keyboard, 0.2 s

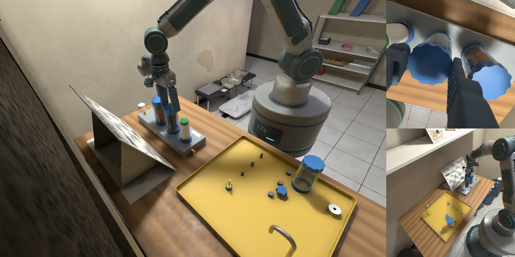R -129 411 654, 0 100 0, -70 0 72, 55. Base. Camera 569, -3 64 77, 100 4 0

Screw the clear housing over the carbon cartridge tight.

> e1 x9
